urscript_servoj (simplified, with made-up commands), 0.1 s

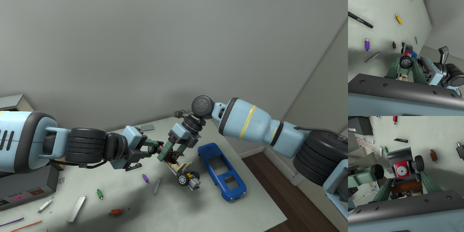R joints 91 18 -81 72 115 -76 6, 475 19 108, -42 57 -71, 47 -54 -70, 75. L joints 118 45 -115 126 -137 36 -35, 472 76 156, 46 -54 -70, 45 -54 71, 33. Torso joints 453. Base. Head 0 42. Camera 170 0 575, 74 0 -67, 0 -100 0
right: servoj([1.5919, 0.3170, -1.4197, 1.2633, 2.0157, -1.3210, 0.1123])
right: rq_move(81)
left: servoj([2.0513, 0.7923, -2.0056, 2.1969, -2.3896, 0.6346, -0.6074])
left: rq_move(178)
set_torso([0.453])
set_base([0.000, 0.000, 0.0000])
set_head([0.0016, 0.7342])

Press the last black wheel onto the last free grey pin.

right: servoj([1.5929, 0.3165, -1.4194, 1.2615, 2.0178, -1.3239, 0.1132])
right: rq_move(105)
left: servoj([2.0387, 0.7853, -2.0013, 2.1919, -2.4012, 0.6381, -0.6008])
left: rq_move(201)
